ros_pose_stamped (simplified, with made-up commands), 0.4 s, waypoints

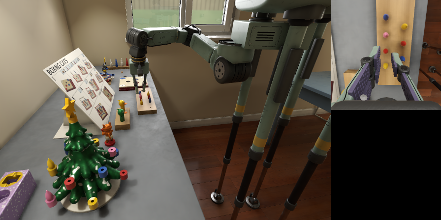R 626 -79 95, 5 -20 -98, -96 -27 0, 21. Base. Camera 432 728 422, 7 -87 -48, -100 -9 1
pose: {position: {x: 0.6260, y: -0.0791, z: 0.0947}, orientation: {x: 0.794, y: -0.599, z: 0.081, w: 0.064}}
gripper: {position: 0.0207}
base: {forward: 0.0000, left: 0.0000, turn_left: 0.000}

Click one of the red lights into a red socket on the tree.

pose: {position: {x: 0.6265, y: -0.0806, z: 0.0473}, orientation: {x: 0.794, y: -0.599, z: 0.082, w: 0.064}}
